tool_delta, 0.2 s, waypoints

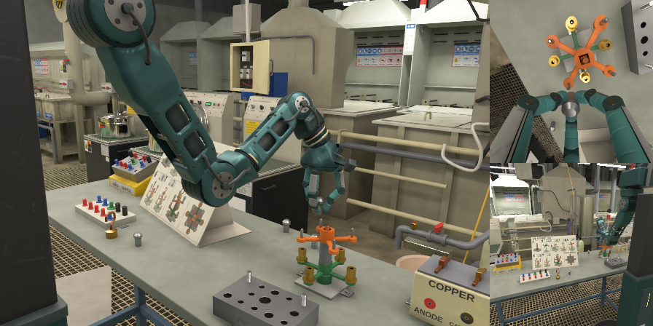R 181 318 884, -1 100 0, -100 -1 1, 12, tips 0 -14 152, 12 7 151, -13 7 152. Base. Camera 491, 0 24 97, 100 -1 0

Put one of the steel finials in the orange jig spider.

R502493499501500501488t500513493i485490491m516489490 B500500500
